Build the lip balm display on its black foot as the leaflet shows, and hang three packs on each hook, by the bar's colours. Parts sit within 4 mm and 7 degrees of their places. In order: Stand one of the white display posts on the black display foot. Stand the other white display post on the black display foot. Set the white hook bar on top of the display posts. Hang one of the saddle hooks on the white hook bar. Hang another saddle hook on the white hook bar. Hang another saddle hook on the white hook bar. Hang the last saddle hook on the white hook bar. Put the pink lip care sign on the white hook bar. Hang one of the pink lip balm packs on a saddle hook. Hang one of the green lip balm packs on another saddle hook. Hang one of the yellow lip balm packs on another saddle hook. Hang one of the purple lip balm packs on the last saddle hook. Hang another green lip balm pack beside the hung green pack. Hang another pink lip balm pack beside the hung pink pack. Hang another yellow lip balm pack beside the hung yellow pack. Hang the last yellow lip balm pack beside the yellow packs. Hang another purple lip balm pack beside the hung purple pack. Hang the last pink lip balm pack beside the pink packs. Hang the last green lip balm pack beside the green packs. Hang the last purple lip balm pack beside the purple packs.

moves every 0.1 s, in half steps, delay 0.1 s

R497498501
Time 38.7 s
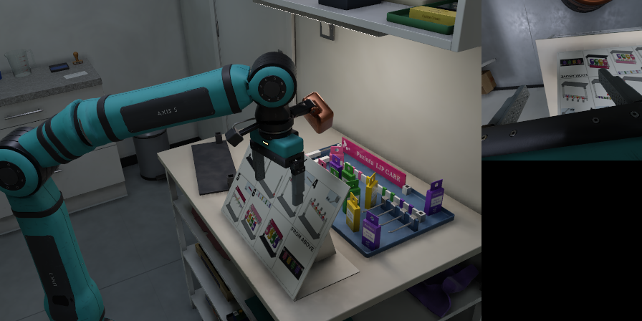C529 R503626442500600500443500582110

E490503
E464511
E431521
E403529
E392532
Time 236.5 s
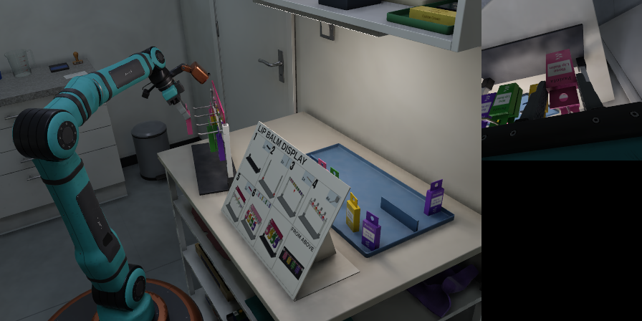C529 R433660628541591507483500599045

hold
hold
R500498498
R501498496
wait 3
R516496501
R533496506
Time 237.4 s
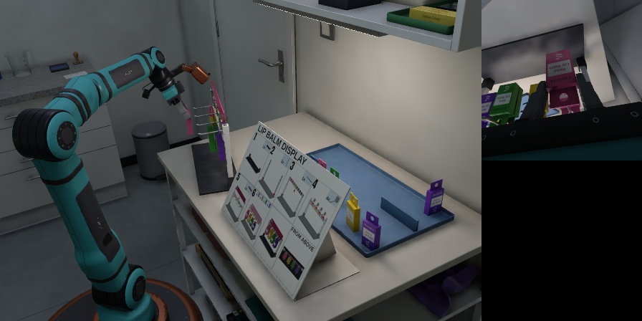C529 R433660628541591507483500599045

R557500510
R569504512
R569506510
R560504506
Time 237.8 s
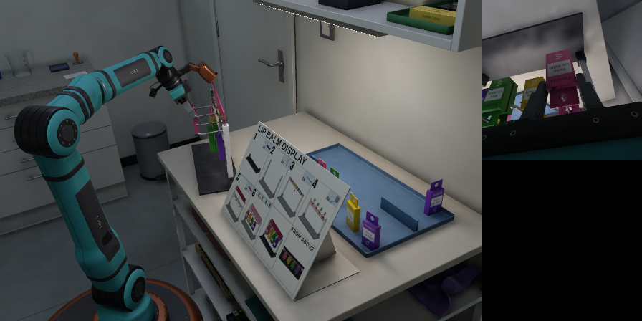C529 R441661629541591507483500599045

R538502503
hold
R504498499
hold
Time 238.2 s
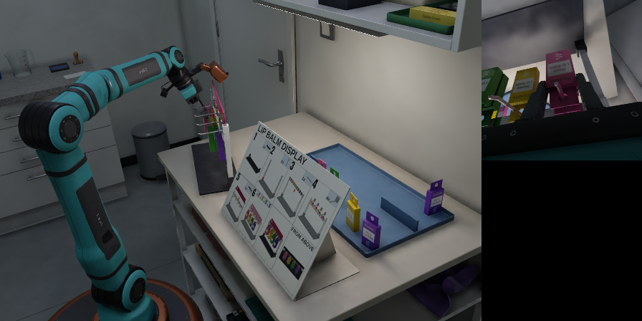C529 R449662631541591507483500599045

hold
R500498498500500500508
hold
hold
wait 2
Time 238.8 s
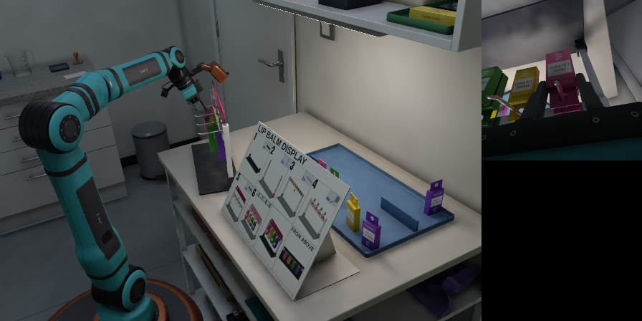C529 R449662631541591507483500599045

hold
hold
hold
R479498494
R461496491
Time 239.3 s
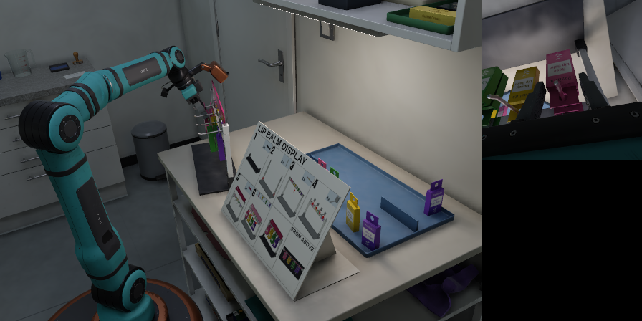C529 R449662631541591507483500599053

R451482490
R459464493500500502500
R478430500497496508500
R497400504494494513500
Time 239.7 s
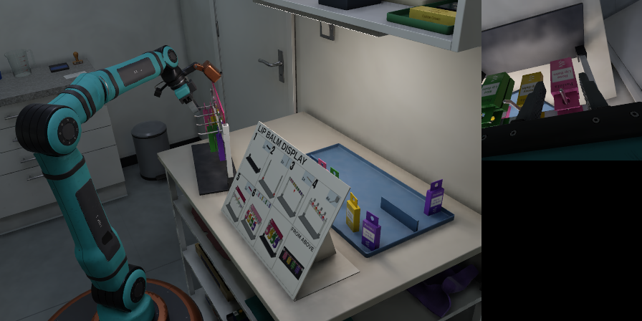C529 R442660630541591507483500599053

R518378501493492517500
R536372495492492519500
R556384475492490521500
R574404452491488525500
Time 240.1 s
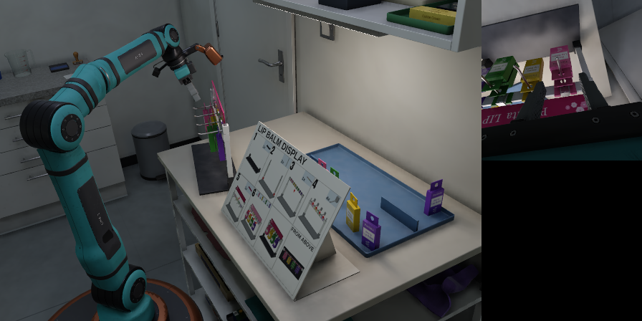C529 R444642630533594505479502598053

R588434430490486526500
R596460415491486527500
R598484407491488525500
R600500403493490523500
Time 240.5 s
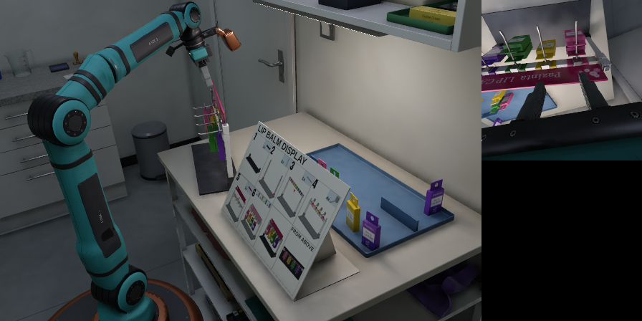C529 R457629621518598502471503596053

R599514402494490519500
R601524401494490517500
R600532404495492515500
R600538405495494513500
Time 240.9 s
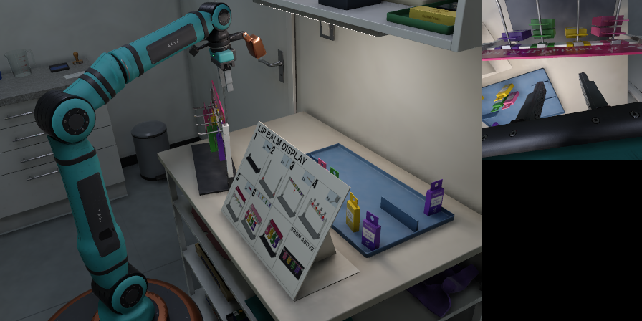C529 R474630605506600500465502594053

R599544408496494511500
R597550408494494509500
R596556410495496507500
R594558412498496506500
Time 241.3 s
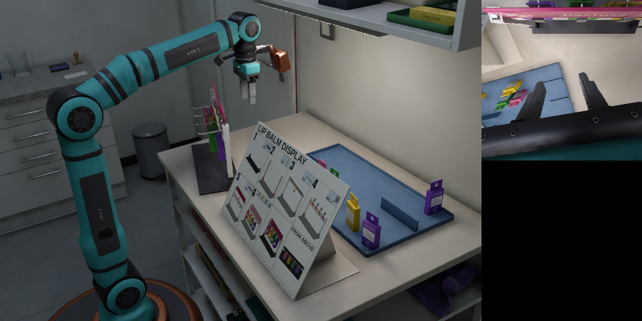C529 R491638590498600497461502592053

R595560412498498506500
R595560413498496505500
R595560415498498505500
R595560415498496505500
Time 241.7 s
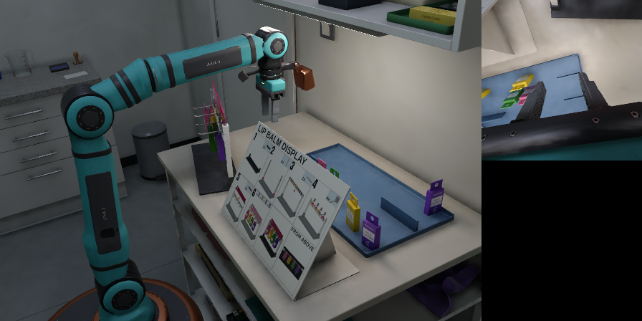C529 R507648575494600496459501591053

R590560418
R588560419498496504500
R580560423497498505500
R574558427497498505500
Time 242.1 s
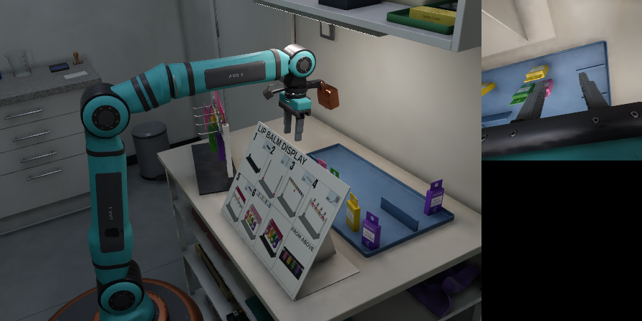C529 R523658561491599496457500590053

R558556439
R538548454497498501500
R517532473
hold
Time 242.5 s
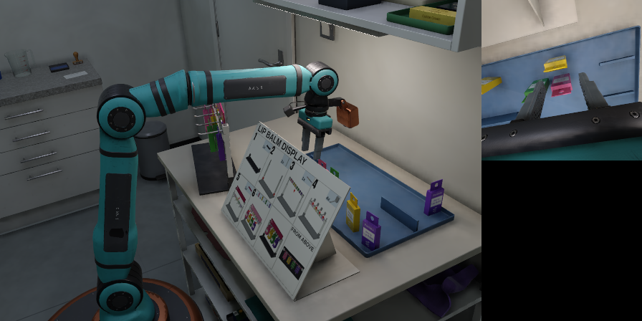C529 R534668550488599495457500590053

hold
hold
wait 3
R496496503
hold
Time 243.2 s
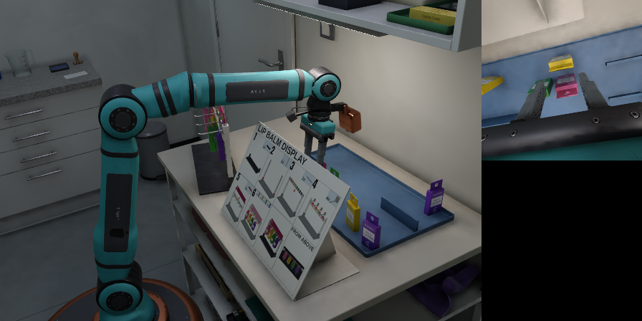C529 R535670548488599494456500590053

R496496503
hold
hold
R492514498
R487532498
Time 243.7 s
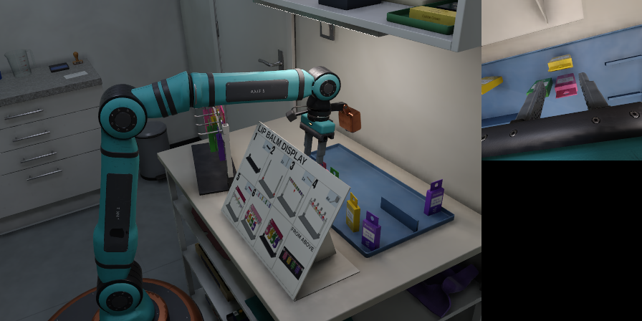C529 R535670549488599494456500590053

R480550495
R479558492
R479556492
R482548491
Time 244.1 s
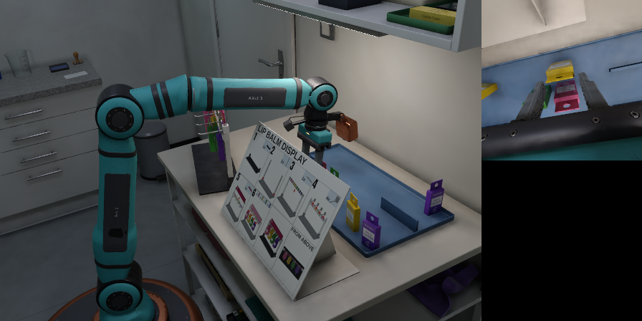C529 R533679548488599494456500590053

R487530496
hold
hold
hold
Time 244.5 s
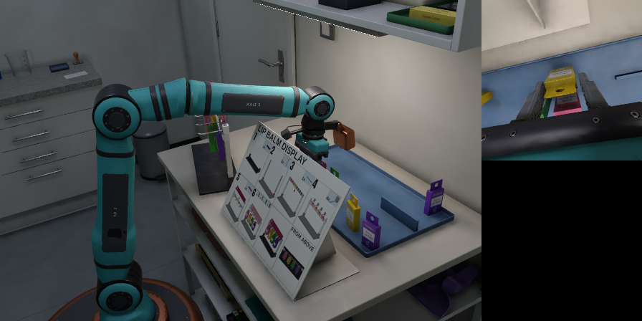C529 R531684547488599494456500590053

R497498501500500500491
hold
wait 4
R497474501
R499448502
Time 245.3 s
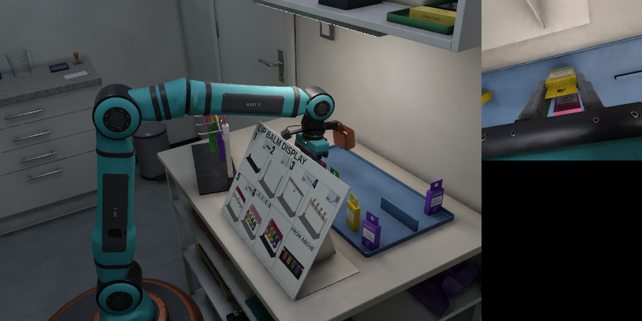C529 R531684547488599494456500590045

R498414508500502500500
R499392520500506500500
R500388542500512500500
R501396567500518500500
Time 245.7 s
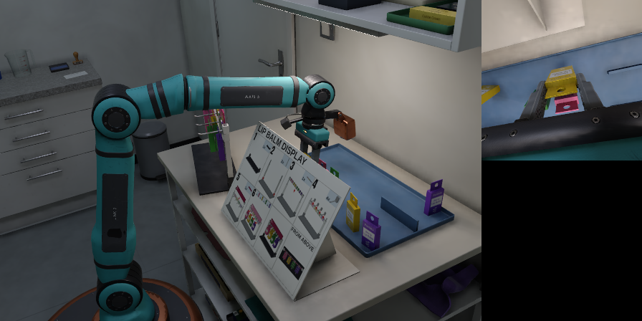C529 R531673548488599494457500590045

R504430598500526500500
R505466617500530500500
R505514617500530500500
R503550602500526500500
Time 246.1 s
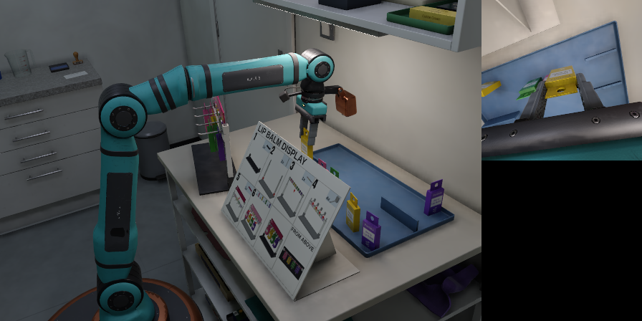C529 R532659562487599496469500595045

R501574571502520501500
R498582545502512500500
R499582524502508500500
R497574514
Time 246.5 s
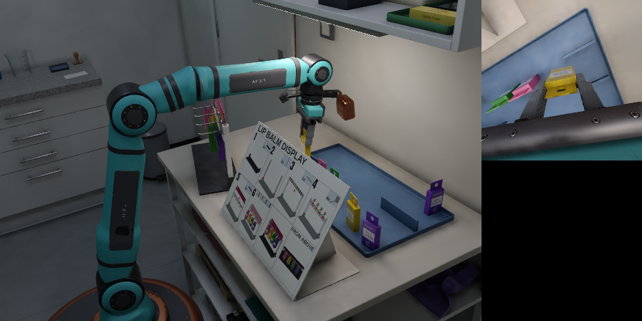C529 R533670576487599497482500598045

R499562506
R497550504
R498532500
hold
